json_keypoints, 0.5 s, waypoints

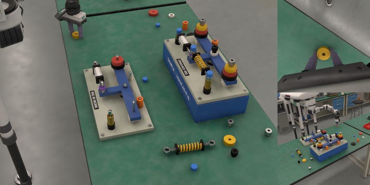R 579 220 815, 0 0 -100, -50 87 0, 41. Base. Camera 87 -1273 1837, 36 64 -67, 87 -49 -1
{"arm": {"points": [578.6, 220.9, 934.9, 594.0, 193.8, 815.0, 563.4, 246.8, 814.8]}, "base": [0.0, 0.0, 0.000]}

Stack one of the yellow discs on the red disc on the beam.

{"arm": {"points": [569.5, 189.5, 965.6, 574.3, 179.1, 845.7, 564.8, 198.7, 845.6]}}
